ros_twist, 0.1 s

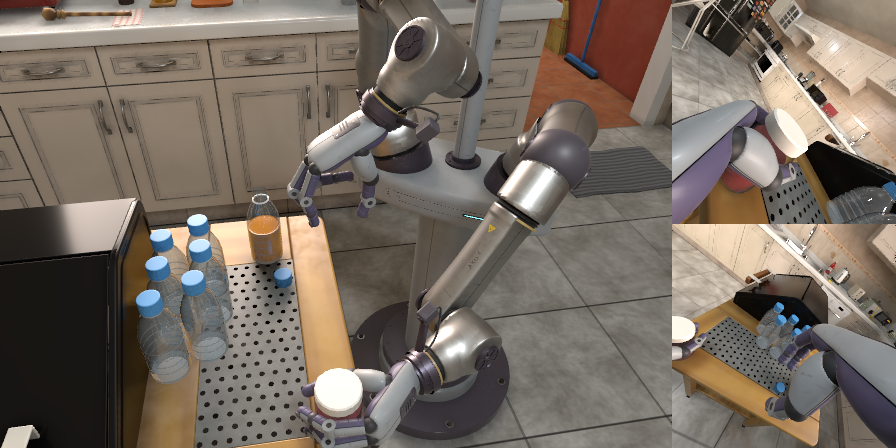R 565 -59 1040, 0 0 -100, 57 -82 0, 56, tips 17 15 137, 26 88 138, 5 88 138, -11 31 88. L 776 0 880, 33 -94 -11, -94 -34 5, 17, tips 17 -32 135, 24 -67 136, 5 -63 134, -14 -71 132. Camera 1101 208 1491, -70 -35 -62, -44 90 -1

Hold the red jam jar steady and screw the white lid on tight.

right_twist: {linear: {x: 0.000, y: 0.000, z: 0.000}, angular: {x: 0.00, y: 0.00, z: 0.00}}
right_gripper: {position: 0.056}
right_thumb: {thumb_x: 0.000, thumb_y: 0.000, thumb_z: 0.000}
right_index: {index_x: 0.000, index_y: 0.000, index_z: 0.000}
right_middle: {middle_x: 0.000, middle_y: 0.000, middle_z: 0.000}
right_ring: {ring_x: 0.000, ring_y: 0.000, ring_z: 0.000}
left_twist: {linear: {x: 0.000, y: 0.000, z: 0.010}, angular: {x: 0.00, y: 0.00, z: 0.00}}
left_gripper: {position: 0.002}
left_thumb: {thumb_x: 0.000, thumb_y: 0.000, thumb_z: 0.000}
left_index: {index_x: 0.000, index_y: -0.001, index_z: -0.009}
left_middle: {middle_x: 0.000, middle_y: 0.000, middle_z: 0.000}
left_ring: {ring_x: 0.000, ring_y: 0.000, ring_z: 0.000}
